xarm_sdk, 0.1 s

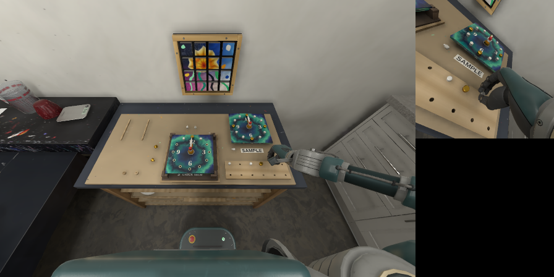R 426 -309 856, 0 1 -100, 100 1 0, 3, tips 16 38 124, 24 55 125, 7 57 125, -10 41 57, -21 41 53. Base. Head 0 54. Camera 124 -6 1453, 59 0 -81, 0 -100 0
arm.set_servo_cartesian([426.1, -308.8, 856.1, 179.9, -0.7, 90.4])
arm.set_gripper_position(29)
arm.move_thumb(15.8, 37.8, 124.0)
arm.move_index(23.9, 54.6, 125.1)
arm.move_middle(6.7, 57.4, 125.2)
arm.move_ring(-9.6, 40.8, 57.4)
arm.move_little(-21.4, 40.5, 52.6)
base.move(0.0, 0.0, 0.0)
head.move(-0.1, 53.9)

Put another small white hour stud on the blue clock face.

arm.set_servo_cartesian([437.7, -271.1, 868.3, 179.9, -0.7, 90.4])
arm.set_gripper_position(0)
arm.move_thumb(17.3, 53.9, 117.8)
arm.move_index(22.2, 48.2, 122.8)
arm.move_middle(6.0, 48.7, 121.2)
arm.move_ring(-10.6, 41.7, 56.8)
arm.move_little(-21.4, 41.4, 50.9)
base.move(0.0, 0.1, 0.0)
